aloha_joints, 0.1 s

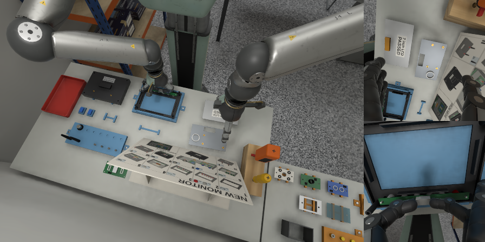R joints 83 6 -124 125 -64 -24 -64, 252 -42 34, -2 0 -100, 0 -100 0, 18, tips 0 -20 129, 23 93 137, 0 15 130, -23 94 136. L joints 117 53 -129 133 -68 1 -4, 383 261 186, -1 1 -100, 98 19 -1, 126, tips 0 76 145, 23 -74 147, 0 -74 147, -23 -74 147. Torso joints 826. Base. Camera 642 184 789, -33 -11 -94, -26 97 -2
[2.038, 0.924, -2.243, 2.325, -1.184, 0.015, -0.072, 1.00, 0.000, 0.076, 0.145, 0.023, -0.074, 0.147, 0.000, -0.074, 0.147, -0.023, -0.074, 0.147, 1.453, 0.106, -2.166, 2.190, -1.113, -0.424, -1.125, 0.14, 0.000, -0.020, 0.129, 0.023, 0.093, 0.137, 0.000, 0.015, 0.130, -0.023, 0.094, 0.136, 0.826, 0.000, 0.000, 0.000]

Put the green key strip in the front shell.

[2.039, 0.923, -2.243, 2.325, -1.184, 0.015, -0.072, 1.00, 0.000, 0.076, 0.145, 0.023, -0.074, 0.147, 0.000, -0.074, 0.147, -0.023, -0.074, 0.147, 1.452, 0.107, -2.166, 2.189, -1.112, -0.425, -1.126, 0.15, 0.000, -0.021, 0.129, 0.023, 0.095, 0.136, 0.000, 0.016, 0.130, -0.023, 0.094, 0.137, 0.826, 0.000, 0.000, 0.000]
